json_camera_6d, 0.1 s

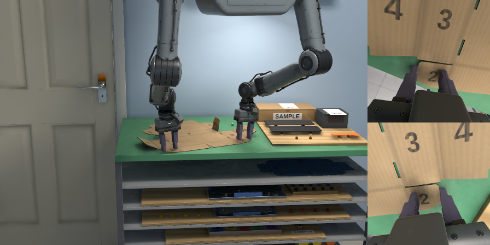R 265 63 2018, -6 97 23, 91 -4 41, 41. L -59 100 1878, 6 96 28, 91 -17 38, 41. Base. Camera 1442, 0 -97 -25
{"right": {"position": [0.265, 0.063, 2.018], "rotation": [-0.406, -0.233, 0.884, 0.912, -0.037, 0.410], "gripper": 0.041}, "left": {"position": [-0.059, 0.100, 1.878], "rotation": [-0.413, -0.229, 0.881, 0.909, -0.166, 0.383], "gripper": 0.041}, "base": [0.000, 0.000, 0.000]}

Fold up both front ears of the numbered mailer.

{"right": {"position": [0.258, 0.047, 2.011], "rotation": [-0.409, -0.233, 0.882, 0.909, -0.026, 0.415], "gripper": 0.040}, "left": {"position": [-0.051, 0.083, 1.877], "rotation": [-0.411, -0.230, 0.882, 0.909, -0.179, 0.376], "gripper": 0.040}, "base": [0.000, 0.000, 0.000]}
